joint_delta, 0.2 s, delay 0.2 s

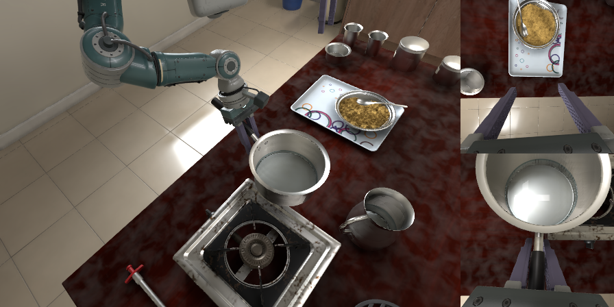R joints 61 43 -97 107 -143 67 83, 367 -162 181, 39 -2 -92, -8 -100 -1, 20. L joints 15 92 -37 119 -98 56 38, 277 325 263, 19 -14 -97, 13 -98 17, 80. Torso joints 707. Camera 625 -491 730, -43 41 -81, 75 66 -6

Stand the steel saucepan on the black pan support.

R509639510435564357342480 L500497501500497502502500
